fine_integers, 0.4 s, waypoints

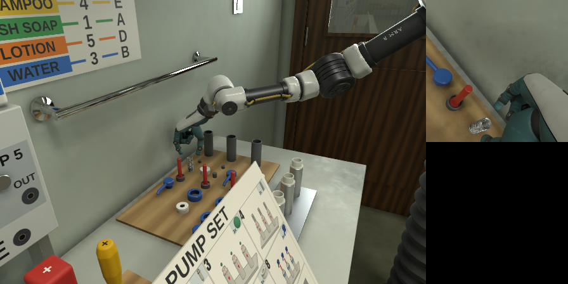R 459 -678 81, 0 1 -100, 70 -71 0, 25, tips 15 19 125, 15 74 126, 6 43 74, -10 40 66, -21 40 59. Base. Camera 891 59 515, -53 -73 -43, -81 59 -3
45873,-67817,8102,-29003,-11904,-107,2489,1513,1890,12462,1539,7434,12564,610,4325,7407,-1015,4006,6593,-2125,3952,5927,0,0,0

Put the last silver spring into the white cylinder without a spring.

46014,-67838,7782,-29004,-12015,-21,2538,1517,1897,12463,1536,7474,12549,600,4321,7352,-1018,4004,6645,-2091,3955,5941,14,7,3
